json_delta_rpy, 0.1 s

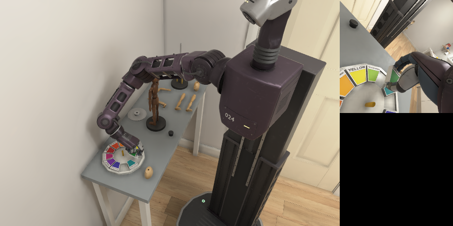R 251 -384 73, 1 12 -99, -44 89 10, 37, tips 13 13 104, 20 62 105, 6 63 105, -9 36 47, -18 35 43. Base. Camera 708 252 1042, -53 -49 -69, -68 73 0

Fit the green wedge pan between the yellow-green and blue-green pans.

{"arm": {"position": {"x": -1.0, "y": 0.5, "z": -6.8}, "rotation": {"roll": -0.5, "pitch": -2.1, "yaw": -1.2}, "grip": 0.28}}
